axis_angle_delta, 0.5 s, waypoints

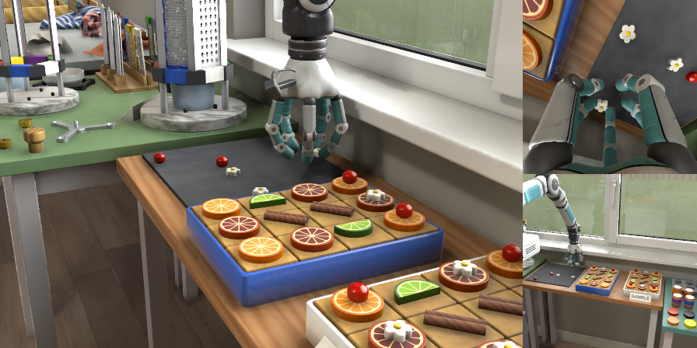R 690 -48 66, 0 0 -100, 39 92 0, 40, tips 0 -28 147, 27 -9 146, 16 23 146, -16 24 147, -27 -10 147. Base. Camera 212 -940 400, 38 85 -35, 91 -41 -1

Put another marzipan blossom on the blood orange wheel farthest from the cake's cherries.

position: -8.9 -8.1 2.0; rotation: 0.04 0.00 1.00 8.6; gripper: 3.8; index: 0.0 0.0 0.0; middle: 0.0 0.0 0.0; ring: 0.0 -0.5 -0.1; little: 0.2 0.5 -0.1
base: 0.0 0.0 0.0
